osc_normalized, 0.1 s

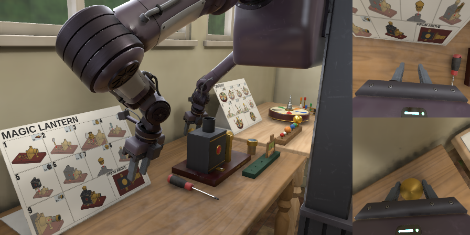R 603 -460 846, 35 -16 -92, -43 -90 0, 57. L 351 198 934, 31 -3 -95, 0 -100 3, 37. Base. Camera -179 750 1292, 57 -78 -25, -81 -59 2

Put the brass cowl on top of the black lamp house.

[-0.059, 0.047, 0.093, 0.006, 0.000, 0.020, 0.15, 0.000, 0.000, 0.000, 0.000, 0.000, 0.000, 0.34, 0.000, 0.000, 0.000]
